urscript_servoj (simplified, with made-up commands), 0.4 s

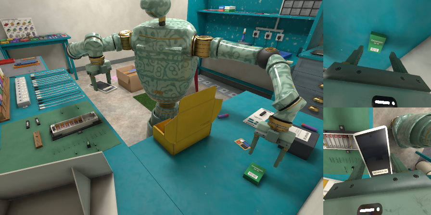R joints 90 46 -67 120 143 -136 50, 426 -193 194, -1 0 -100, -96 27 1, 71. L joints 103 78 -108 73 124 -70 -11, 518 573 82, 30 -11 -95, 37 93 0, 76. Torso joints 272. Base. Camera 1074 409 578, -78 -33 -53, -39 92 -1
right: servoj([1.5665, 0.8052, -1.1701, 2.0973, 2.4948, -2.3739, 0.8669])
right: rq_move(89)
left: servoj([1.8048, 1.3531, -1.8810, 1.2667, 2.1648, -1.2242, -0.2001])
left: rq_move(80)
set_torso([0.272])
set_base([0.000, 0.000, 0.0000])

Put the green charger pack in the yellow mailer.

right: servoj([1.5686, 0.8053, -1.1706, 2.0978, 2.4966, -2.3742, 0.8680])
right: rq_move(108)
left: servoj([1.6991, 1.2907, -1.8831, 1.2075, 2.1784, -1.1099, -0.2904])
